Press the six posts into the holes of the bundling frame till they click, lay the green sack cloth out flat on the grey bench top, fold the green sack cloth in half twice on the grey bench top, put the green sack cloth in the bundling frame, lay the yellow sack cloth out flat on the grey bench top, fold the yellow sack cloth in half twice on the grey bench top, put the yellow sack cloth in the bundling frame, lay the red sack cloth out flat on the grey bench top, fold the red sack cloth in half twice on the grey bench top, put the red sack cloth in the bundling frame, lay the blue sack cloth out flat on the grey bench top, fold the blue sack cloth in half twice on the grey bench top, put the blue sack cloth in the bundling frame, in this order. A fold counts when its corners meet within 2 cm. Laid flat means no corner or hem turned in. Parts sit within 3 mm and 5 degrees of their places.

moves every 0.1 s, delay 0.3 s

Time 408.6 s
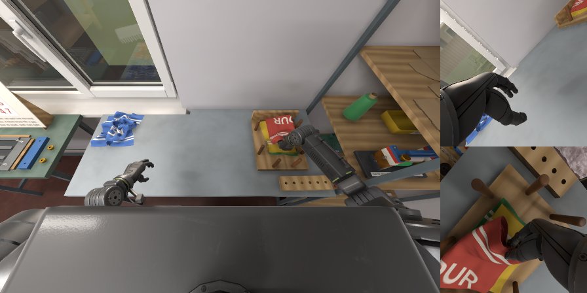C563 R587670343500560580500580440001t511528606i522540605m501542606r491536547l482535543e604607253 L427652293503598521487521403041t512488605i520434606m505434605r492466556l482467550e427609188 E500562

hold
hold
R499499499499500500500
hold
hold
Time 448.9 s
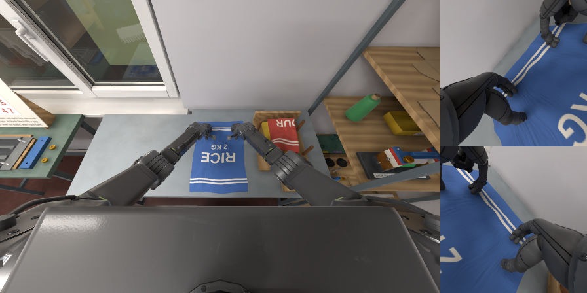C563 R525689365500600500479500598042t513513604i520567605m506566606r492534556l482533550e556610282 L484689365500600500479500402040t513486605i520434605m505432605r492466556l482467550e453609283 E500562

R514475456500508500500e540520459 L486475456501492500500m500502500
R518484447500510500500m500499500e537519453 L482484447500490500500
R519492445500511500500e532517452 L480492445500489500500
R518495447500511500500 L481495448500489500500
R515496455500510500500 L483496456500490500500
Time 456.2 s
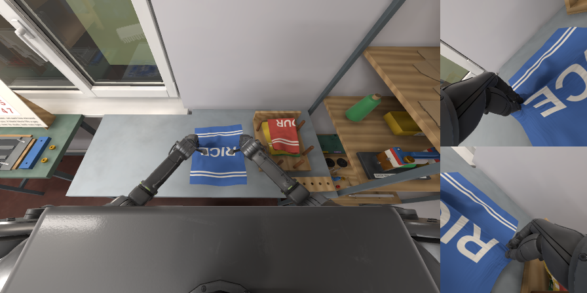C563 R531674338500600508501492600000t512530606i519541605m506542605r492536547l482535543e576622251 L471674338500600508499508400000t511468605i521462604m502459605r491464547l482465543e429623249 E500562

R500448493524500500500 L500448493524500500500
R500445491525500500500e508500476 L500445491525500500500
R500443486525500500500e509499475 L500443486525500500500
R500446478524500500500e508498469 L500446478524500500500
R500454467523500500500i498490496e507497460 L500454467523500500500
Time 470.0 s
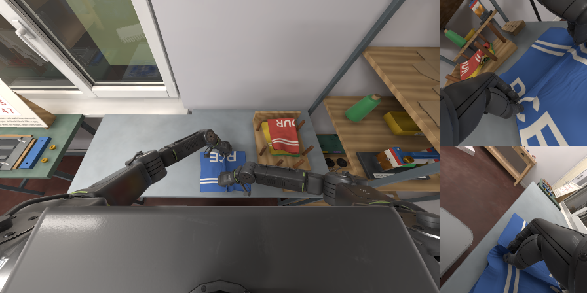C563 R508690288500600500400500501001t513522604i517535603m505536604r492536547l482535543e591610266 L510690330500600500400500501000t515472605i518460605m504459604r491464547l482465543e447610283 E500562

R496463499 L492463500
R489455498 L486455498500500500500e460487506
R477455498500500503500 L475455498500500503500
R466460498500499507500e492499511 L464459498499500507500
R458466499499499510500 L457465499499500510500
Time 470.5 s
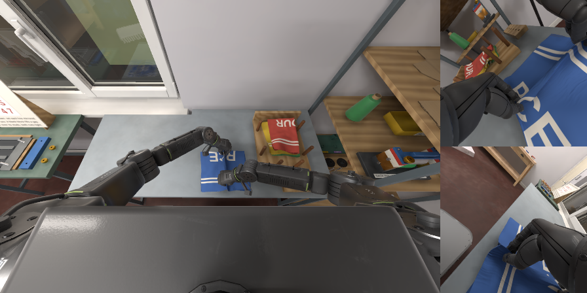C563 R507680288500600500400500501001t513522604i517535603m505536604r492536547l482535543e594608266 L508680330500600501400500501000t515472605i518459605m503460604r491464547l482465543e437608282 E500562

R454470499500500511500 L453470499499500511500
R452472498500500511500 L451472498500500511500
R451473498500500511500 L450473498500499511500
R451474498500500513500 L450473498500500513500
R451476498500500515500 L449475498499500515500
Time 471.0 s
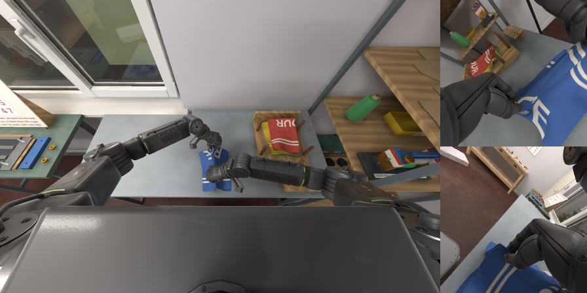C563 R490665287488599500401488501001t513522604i517536603m505536604r492536547l482535543e588609269 L491665329488599501401488501000t515472605i518459605m503460604r491464547l482465543e420600284 E500562

R450479498500500517500 L449478498499500517500
R450481497500500519500 L449481498499500519500
R452485497501501521500 L451485498500500521500e483473506
R455489497501501522500 L455489497500500522500e486469510
R463492497501501520500 L462492498500500520500e491470512
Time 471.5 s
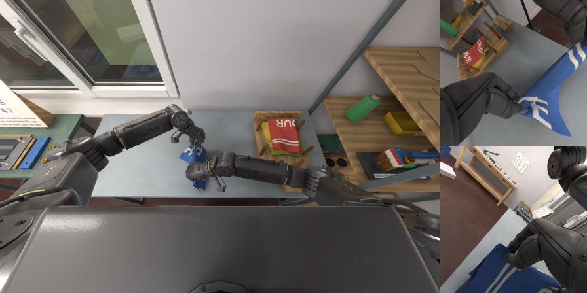C563 R469655287467594499406467500001t513522604i517536603m505536605r492536547l482535543e576614271 L469655329467595501405467501000t515472605i518459605m503460604r491464547l482465543e408591283 E500562

R472495498500500516500 L470494498500499516500e495475511
R484497499500500510500 L481496499499499511500
R493499500 Lt500481493
hold
hold
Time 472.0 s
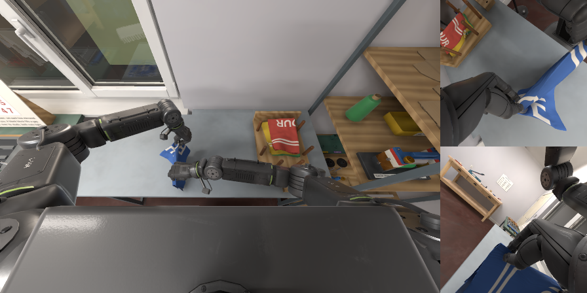C563 R453652286445583499417445501001t513522604i517536603m505536605r492536547l482535543e568614275 L453652328445583501417445500000t515472605i518459605m503460604r491464547l482465543e404580286 E500562

L501499498
hold
hold
hold
L501499498
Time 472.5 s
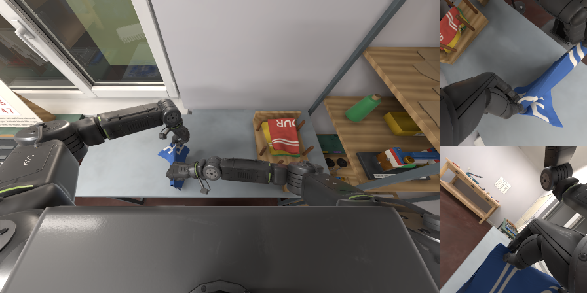C563 R452652287443582500418443501001t513522604i517536603m505536605r492536547l482535543e567614275 L452652328443582500418443500000t515472605i518459605m504460604r491464547l482465543e404580286 E500562

hold
hold
hold
hold
hold
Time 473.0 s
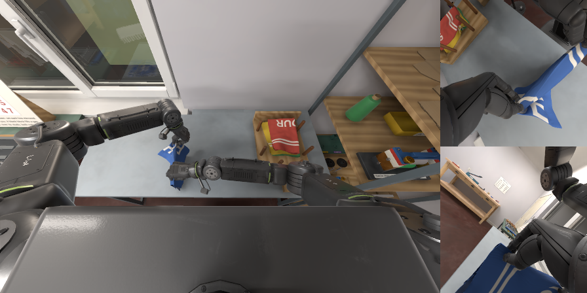C563 R452652287443582500418443501001t513522604i517536603m505536605r492536547l482535543e567614275 L452652328443582500418443501000t515472605i518459605m504460604r491464547l482465543e404580286 E500562

hold
R507503496500500503500e505487517 L509506499501500502500e509499508
R515511496501500504500e504464544 L517512499501500503500e517498515
R527520498501501505500 L527519499501501505500e528498522
R539526502501501506500 L535523500501500506500e538504524
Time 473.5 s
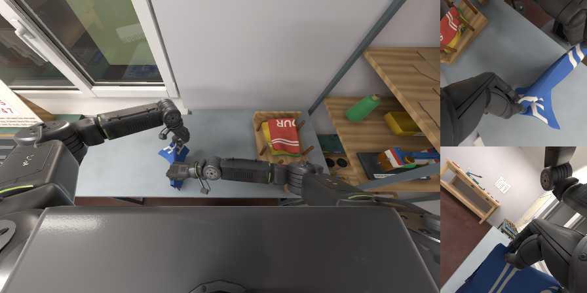C563 R452652286443582500418443500001t513522604i517536603m505536605r492536547l482535543e568613276 L453652328443582500418443500000t515472605i518459605m504460604r491464547l482465543e404580287 E500562

R546525500500500505500 L543524500500500506500
R550520497 L549520499500500503500
R552516496499499500500 L552515497501500500500
R553511497500500498500 L553511497501501497500
R553510497500500496500 L553509498501501496500
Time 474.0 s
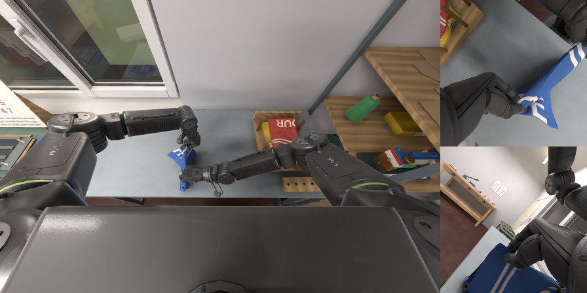C563 R467661286437577501423437501001t513522604i517536603m505536605r492536547l482535543e572598290 L467661328437578500422437501000t515472605i518459605m504460604r491464547l482465543e419582295 E500562

R552511498500500496500 L553510499500500495500
R551514498499499495500e530488494 L552513499500500494500
R550517498499499492500e529491491 L551517498501500492500
R548521498500500490500e527493489 L549520498501500491500
R546523498500500490500e523495489 L547523498501500490500
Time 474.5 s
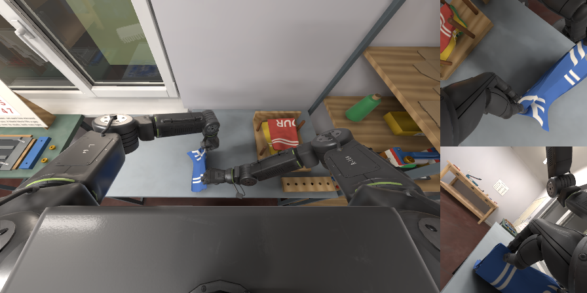C563 R489666286440580501420440501001t513522604i517536603m505536605r492536547l482535543e585593289 L489666328441580500420441501000t515472605i518459605m504460604r491464547l482465543e436588298 E500562

R545525499500500489500e519496490 L546524499501500489500
R545526499500500489500e517497490 L545526499501500488500
R545527499500500487500e514495492 L544526499501501487500i499509496
R545527498500500485500e512494495 L544526498501501485500
R541524498500500484500e511494495 L540523498501500483500
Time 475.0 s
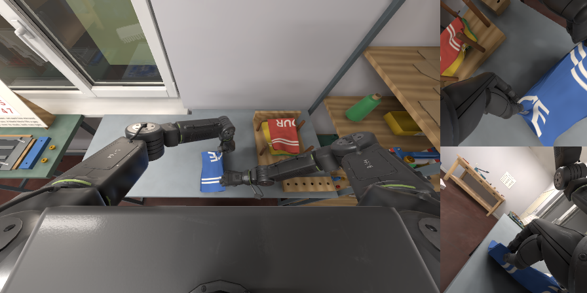C563 R509676286452588501412452501001t513522604i517536603m505536605r492536547l482535543e595591285 L509676328452588500412452500000t515472605i518459605m504460604r491464547l482465543e453595295 E500562

R533519499500500484500e509495496 L532519499501500483500
R522513499500500486500e506496498 L522513500501500486500
R511507499e502497500 L511507500501500491500
Re500498501
hold
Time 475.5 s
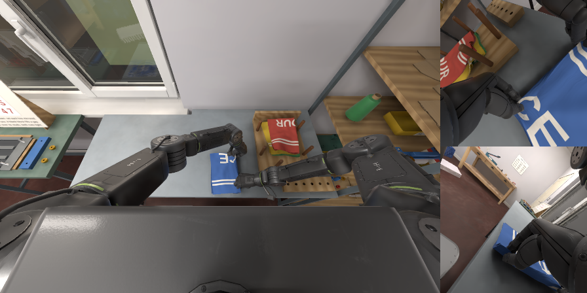C563 R525686285471596501404471501001t513522604i517536603m505536604r492536547l482535543e600589282 L526686328472596500404472501000t515472605i521459605m503459604r491464547l482465543e467600289 E500562

hold
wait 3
R498500499 L498499499
hold
R498500499
L498499499
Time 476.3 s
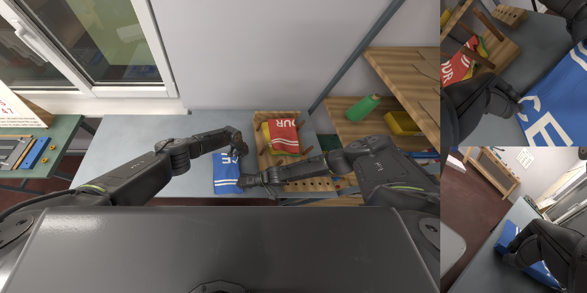C563 R527687285475597501403475501001t513522604i517536603m505536604r492536547l482535543e600589282 L527687328475597500403475501000t515472605i521459605m503459604r491464547l482465543e468601288 E500562

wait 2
R500499499t501517495i500496498m499497497 L500498499t499483494i497506498m501504497
R502498499t500504499i504512504m501512502r500500502l500500501 L501498499t498494498i500495501m502494500r501501502l501501503
R503498499t499488501i504532505m501529503r500499503l501499504 L503497499t497509500i500482501m502482501r501501505l501503504
R503498499t499480500i503539502m501536501r500499505l501497505 L503497499t497516500i500478500m501479501r500501505l501502506
R503498499m499526499l500499505 L504497498t498518500i500481499m500481500
R503498499i498513497m499515498 L503497498t499510500i499488499m500489500l500500502
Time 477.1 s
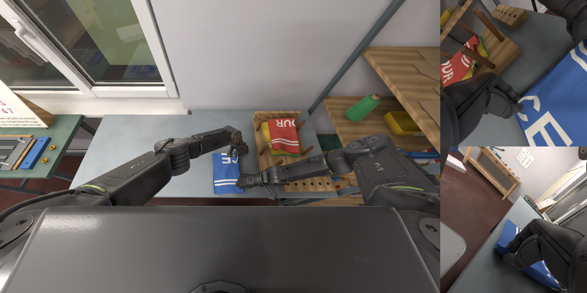C563 R527687285475597501403475501005t513524604i520541605m506542605r492535548l482535544e600588282 L527687328475597500403475501002t515471604i520457606m505456604r492465548l482466544e468601288 E500562

R504498499t500496500r500500502l500500502 L503497498i500495499m500495500r500500502l500500501
R504496499 L503496499m500499500l500500501
R504486499r500500502 L502486498
R505475497 L500476497r500500502
R507470491500500499500 L491473493501496499500e460495515
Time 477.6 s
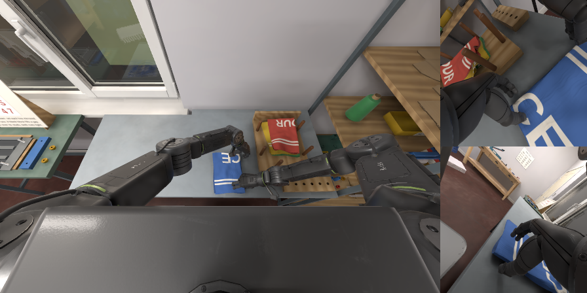C563 R529686285475597501403475501060t512503604i520575605m505576605r492534553l482533550e601587282 L529686328475597500403475501041t512488605i520434605m506434605r492466553l482467549e469600288 E500562

R508471484499500498500r500499501 L480478489501492497500e448497513
R509477480499500497500 L469485484501486495500
R508482479499500496500 L462491480501481494500
R509485477500499496500 L457494478502478493500
R510486475500499495500 L454496476502477493500
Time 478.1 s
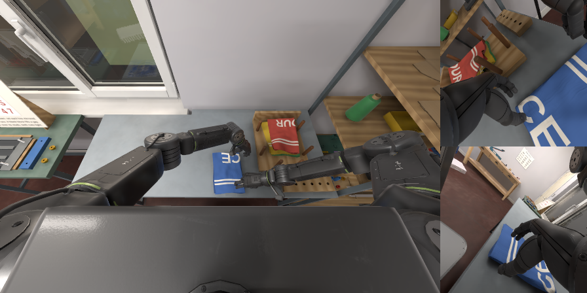C563 R532676282476597501403476501060t512503605i520575605m505576605r492534555l482533550e609580278 L526678326477597501403477495041t512488605i520434605m505434605r492466555l482467550e453599292 E500562

R511485473500499495500 L452496475502477492500
R511485472499500495500 L452496475502477492500
R512485472499500495500 L451496475502477493500
R512485471499500495500 L451496475502478493500
R511485472500500496500 L452497476502478493500
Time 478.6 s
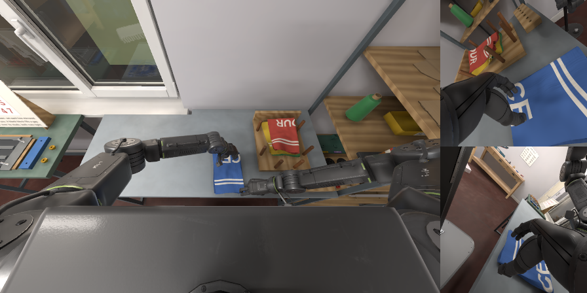C563 R537670273483599501401483500060t512503605i520575605m505576605r492533556l482533550e618576269 L509675317487599498407487465041t512488605i520434605m505434605r492466555l482467550e425603284 E500562

R510486474500500496500 L455497478502479494500
R509488478500500496500 L461498481502482495500
R507491483 L470499485502486496500
R504494490 L481500490
L490500495501496499500
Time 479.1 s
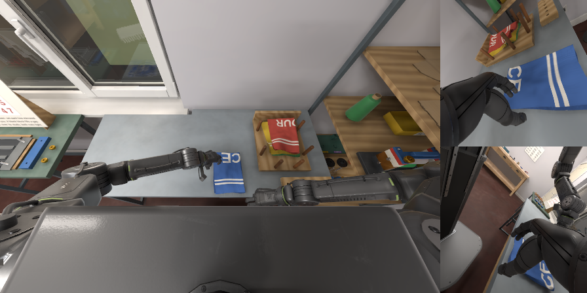C563 R542664263489599500401489501060t512503605i520575605m505576605r492533556l482533550e624573260 L492674308497600499421497439041t512488605i520434605m505434605r492466555l482467550e409605269 E500562

R500499498
hold
hold
L500500499
hold
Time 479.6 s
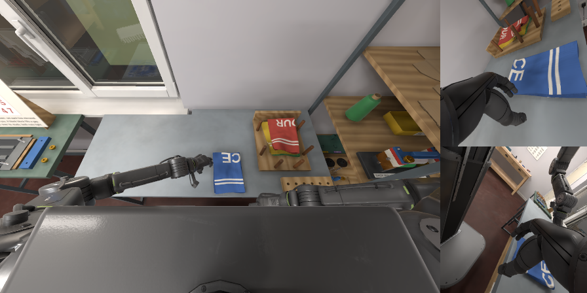C563 R544662259491600500400491501060t512503605i520575605m505576605r492533556l482533550e626571256 L484673305500600500429500430041t512488605i520434605m505434605r492466555l482467550e402605260 E500562

L502500499
L510503497500498500500
L521506494500495500500
L534510491500493500500
L544512488500491500500e539528495
L550513486500490500500
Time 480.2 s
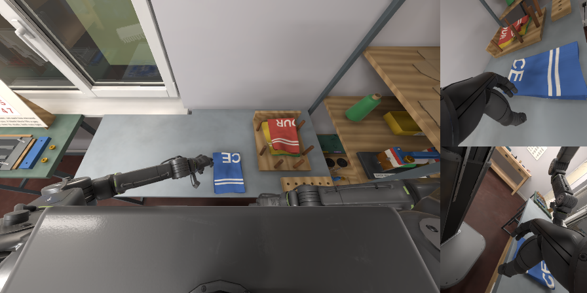C563 R544662258491600500400491501060t512503605i520575605m505576605r492533556l482533550e626571256 L487674304500600500430500428041t512488605i520434605m505434605r492466555l482467550e405607260 E500562

L551515486500490500500
L548518486500490500500
L542521488500492500500
L529524491500494500500
L515525495
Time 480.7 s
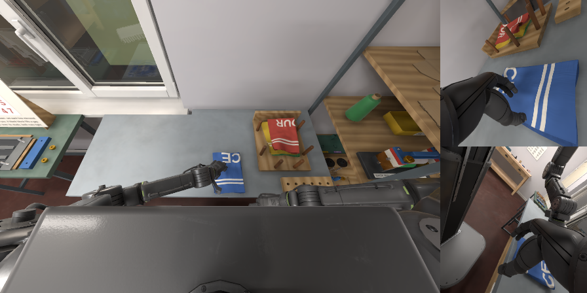C563 R544662258491600500400491501060t512503605i520575605m505576605r492533556l482533550e625571256 L506681299500600499441500420041t512488605i520434605m505434605r492466555l482467550e423619256 E500562

L504518498501499500500
L500510498
L499503491
L499501483500501500500t501499500
L500501476500502500500m500500501e495501490
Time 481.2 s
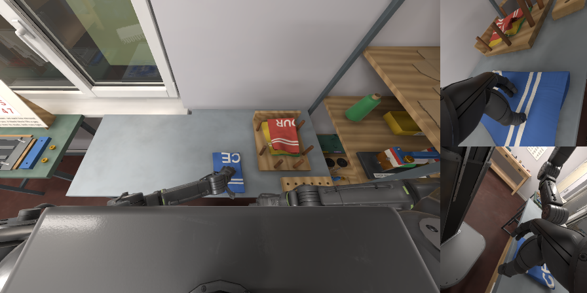C563 R544662259491600500400491501060t512503605i520575605m505576605r492533556l482533550e625571256 L514689297500600500445499417041t512488605i520434605m505434605r492466555l482467550e433623253 E500562

L500501473i500501501e495501489
L500501473500502500500
L499502475t501501500m500501500
L499502482t501501500
L499500490
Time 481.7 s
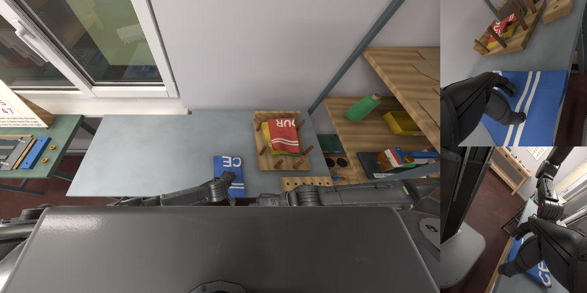C563 R544662259491600500400491501060t512503605i520575605m505576605r492533556l482533550e625571256 L515689289500600500443500418041t512486604i520433606m505433605r492466555l482467550e432624249 E500562

L498491495m500501500
L497480497t501501500i499502499
L490466499500499500500t500501500
L481458500500497500500i500500499
L471458499500495500500t499500500i501499500e469490499
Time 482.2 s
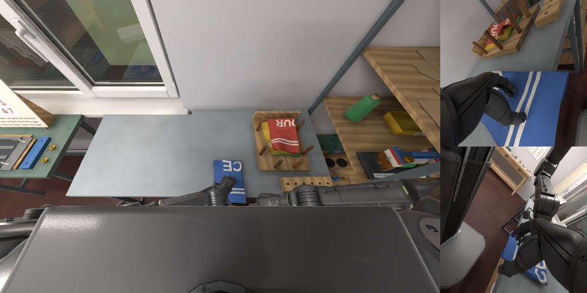C563 R544662259491600500400491501060t512503605i520575605m505576605r492533556l482533550e625571256 L514688285500600500443500418040t513487604i520434606m505434605r492466555l482467550e431624247 E500562

L465462499500493500500
L466470499500493500500
L472477499500495500500
L482485499500497500500
hold
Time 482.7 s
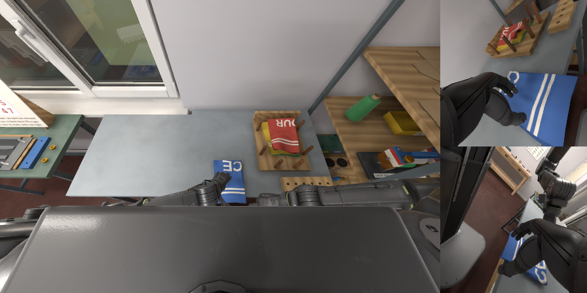C563 R544662259491600500400491501060t512503605i520575605m505576605r492533556l482533550e625571256 L504671285500600500449500414041t512487604i520434605m505434605r492466555l482467550e419620246 E500562

hold
hold
hold
hold
L500498501499500499500
L501495504498499498500e503502494
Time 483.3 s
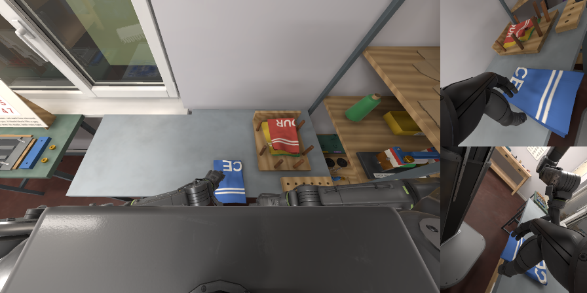C563 R544662259491600500400491501060t512503605i520575605m505576605r492533556l482533550e625571256 L500667285500600500451500413041t512487604i520434605m505434605r492466555l482467550e415618245 E500562

L502491508498499496500e505504487
L502488511497499493500e508507478
L498485516497498491500e509507472
L491483520498497489500e510507466
L481482524499495489500e511506460
L468483526501493489500e512504454
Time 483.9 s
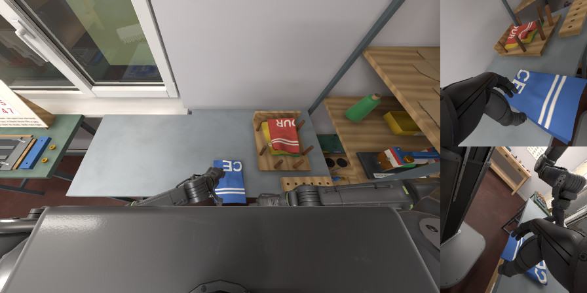C563 R544662259491600500400491501060t512503605i520575605m505576605r492533556l482533550e625571256 L501664288505600497452500412041t512487604i520434605m505434605r492466555l482467550e416619241 E500562

L454485526503491490500e513501449
L438489523505489493500e513497446
L424493517507487496500e512493444
L413495509509486500500e512489444
L406496499509485504500e512486445
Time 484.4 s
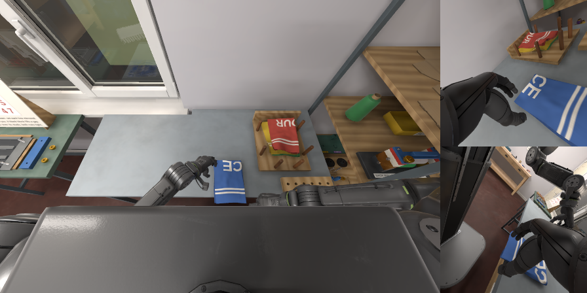C563 R544662259491600500400491501060t512503605i520575605m505576605r492533556l482533550e625571256 L488657300523597498461507408041t512487604i520434605m505434605r492466555l482467550e421621221 E500562

L404496491509486508500e512483448
L408496483508487511500e511482454
L416495479507489512500e510482460
L429494479505490512500e509484467
L445494481504492510500e508487476
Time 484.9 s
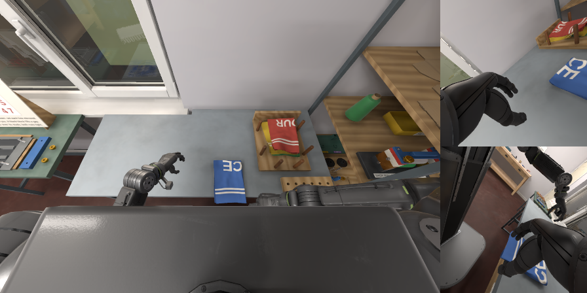C563 R544662259491600500400491501060t512503605i520575605m505576605r492533556l482533550e626571257 L454655301520597512478517404041t512487604i520434605m505434605r492466555l482467550e424617203 E500562

L464495486502495508500e506491484
L481497492e504496491
hold
hold
L499500500
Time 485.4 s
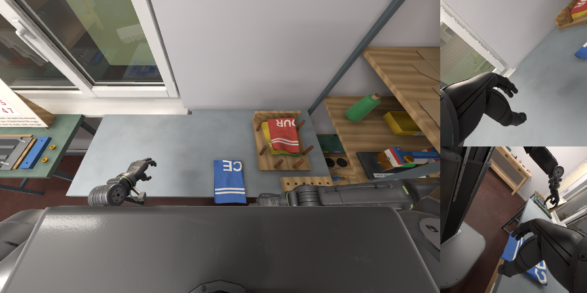C563 R544662259491600500400491501060t512503605i520575605m505576605r492533556l482533550e626571257 L428652294504598520486521403041t512487604i520434605m505434605r492466555l482467550e427610189 E500562

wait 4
L500500500
hold
L500501500
hold
L500500500
hold
hold
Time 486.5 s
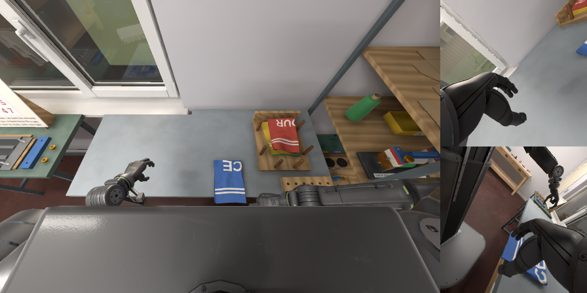C563 R544662259491600500400491501060t512503605i520575605m505576605r492533556l482533550e626571257 L427652294503598520486520403041t512487604i520434605m505434605r492466555l482467550e428610189 E500562

R500500500500499499500
R500503499502497498500
R499510498506491497500
R497519497512483495500
R494527498519475493500e488526507
R488534499525468491500e484535505
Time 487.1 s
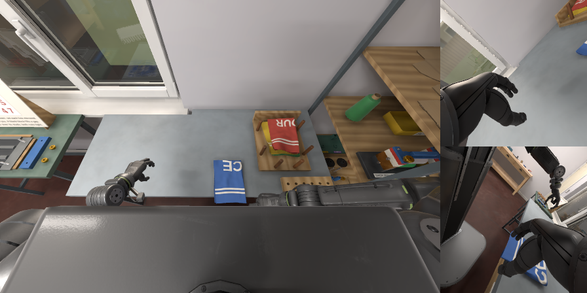C563 R544663259493600502400493497060t512503605i520575605m505576605r492533556l482533550e625572257 L427652294503598520486520403041t512487604i520434605m505434605r492466555l482467550e428610190 E500562

R481539500531464490500e479545500
R471540502536461490500e473553495
R461538503541460490500e468559485
R452533504544462489500e463563473
R447525503545467487500e458563459
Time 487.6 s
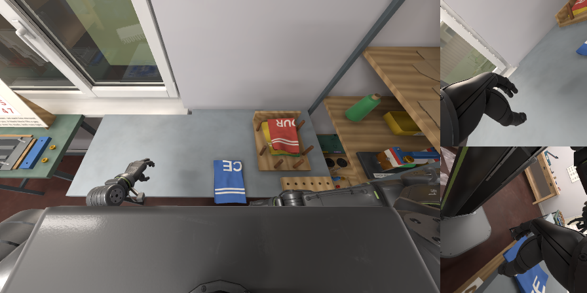C563 R539678260497593535412514455060t513503605i520575605m505576605r492533556l482533550e618587259 L427653294503598520486520403041t512487604i520434605m505434605r492466555l482467550e428610189 E500562

R447517501545473484500e455559446
R453508497542480480500e452551436
R463501493538486476500e451541429
R475496489532492472500e452529426
R486494485526496470500e454519426
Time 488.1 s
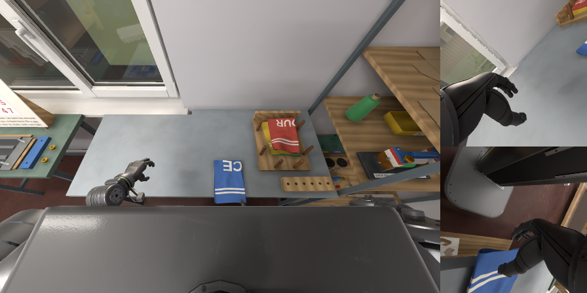C563 R518687263484558580446563444060t513503605i520575605m505576605r492533556l482533550e600612244 L428652294503598520486520403041t512487604i520434605m505434605r492466555l482467550e428610189 E500562

R496493481520499470500e458509432
R503493479514500472500e464502440
R506493480509501475500e471498452
R506495484505501481500e478497465
R505496490503501488500e486497478
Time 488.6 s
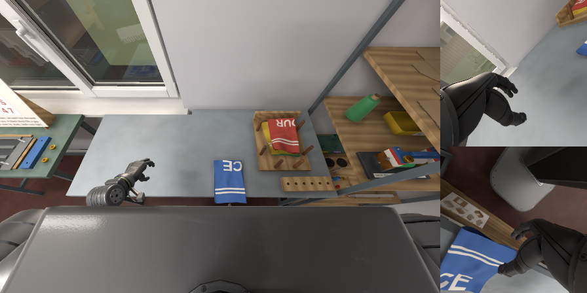C563 R512685258494530595483594470060t513503605i520575605m505576605r492533556l482533550e583620215 L428653294503598520486520403041t512487604i520434605m505434605r492466555l482467550e428610190 E500562

R503498495501501494500
hold
hold
hold
hold
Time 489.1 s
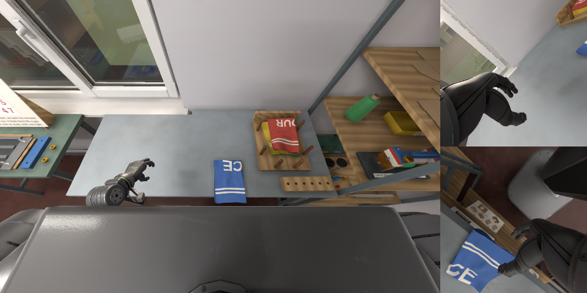C563 R514683253500526597500597474060t513503605i520575605m505576605r492533556l482533550e577619206 L428652294503598520486520403041t512487604i520434605m505434605r492466555l482467550e428610190 E500562

hold
R501500502
R502500502
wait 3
R500511504
R500522508
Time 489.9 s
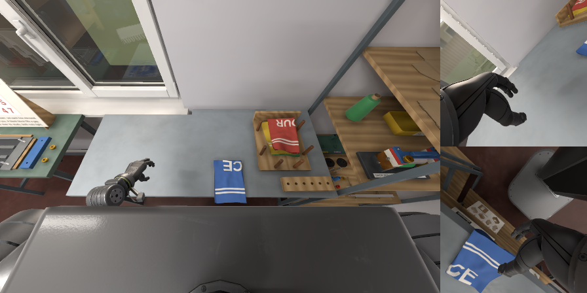C563 R514683254501526597500597474060t513503605i520575605m505576605r492533556l482533550e577619206 L428653294503598520486520403041t512487604i520434605m505434605r492466555l482467550e428610190 E500562

R500531516
R501532524
R501524534
R501514540
R500506539
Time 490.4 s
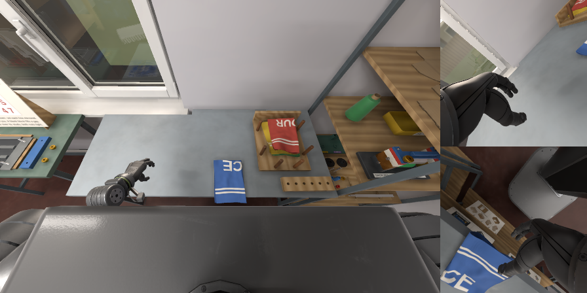C563 R514691258501525597500597475060t513503605i520575605m505576605r492533556l482533550e574622210 L428652294503598520486520403041t512487604i520434605m505434605r492466555l482467550e428610190 E500562

R501502534
R501500523
hold
hold
hold
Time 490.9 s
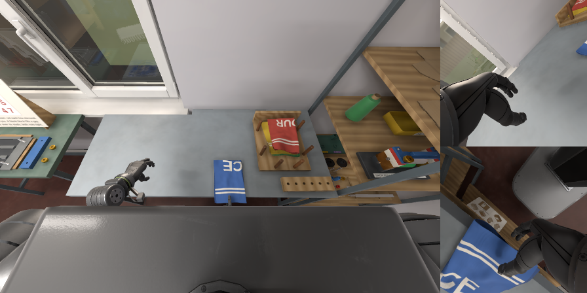C563 R514695272501526597500597474060t513503605i520575605m505576605r492533556l482533550e572624217 L428653294503598520486520403041t512487604i520434605m505434605r492466555l482467550e428610190 E500562

hold
Rt500504500i500495500m500495500
R500499499
R500498499t500504500i500495500m500495500
Rt500504500i500495500m500495500
R501498499t500504500i500495500m500495500
